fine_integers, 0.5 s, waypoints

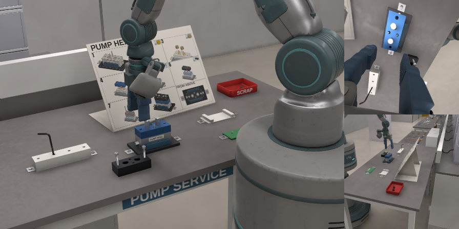R 412 291 125, 1 0 -100, -98 -20 -1, 57. Base. Camera -852 577 675, 88 -26 -39, -30 -95 -3
41237,29103,12483,-24293,19786,-69,5738,0,0,0

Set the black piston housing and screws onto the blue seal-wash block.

32271,33951,9138,-24310,19778,-21,5954,9,-2,-6
